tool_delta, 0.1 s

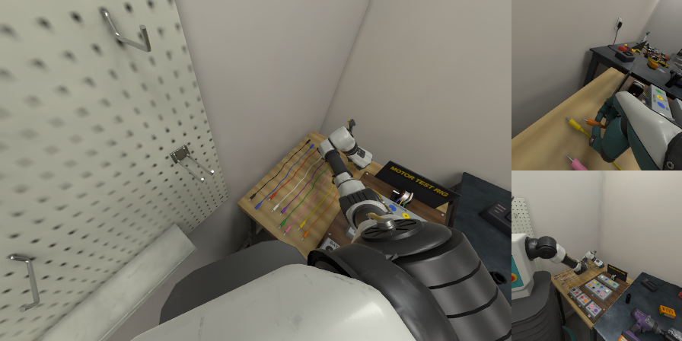R 480 636 509, 23 95 23, 88 -10 -46, 0, tips 17 36 106, 19 56 108, 6 44 64, -10 41 57, -22 41 52. Base. Head -22 53. Camera 666, 0 81 59, 100 0 0

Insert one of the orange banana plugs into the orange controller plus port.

R493483477495491484500t502509496i502491495m500500499r499501499l500500499 B500500500
